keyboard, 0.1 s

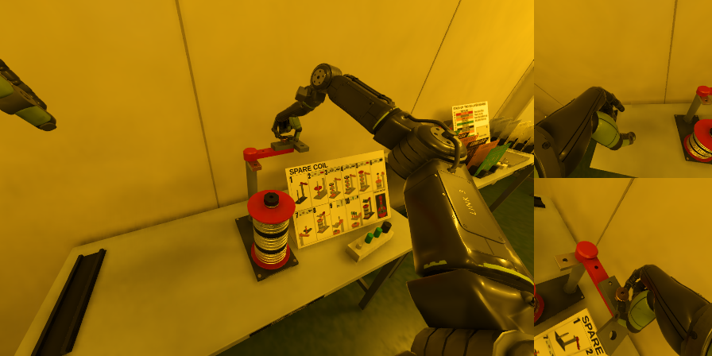R 65 241 590, 0 100 -1, -80 0 60, 9, tips 17 30 106, 18 63 108, 6 45 63, -10 43 56, -22 42 51. L -227 38 181, 19 93 32, 75 8 -66, 29, tips 15 -16 125, 15 -77 125, 6 -43 74, -10 -41 66, -21 -39 60. Base. Head -23 34. Camera 587, 0 56 83, 100 0 0

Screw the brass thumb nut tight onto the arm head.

R> f1 x9
